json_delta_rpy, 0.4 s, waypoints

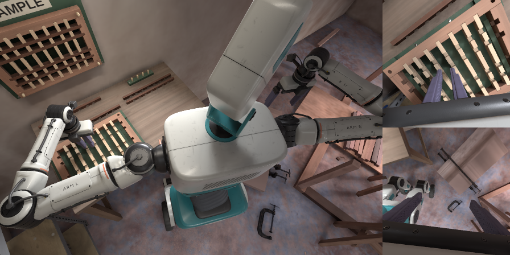R 225 -370 1039, 0 0 -100, 0 -100 0, 128. L 281 485 870, 0 0 -100, 0 -100 0, 21. Base. Camera -162 194 1729, 45 -19 -87, -24 -97 9

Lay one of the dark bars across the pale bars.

{"right": {"position": {"x": -0.1, "y": 0.0, "z": 0.0}}, "left": {"position": {"x": 61.0, "y": 7.7, "z": 0.5}, "rotation": {"roll": 0.2, "pitch": 0.1, "yaw": -24.8}}}
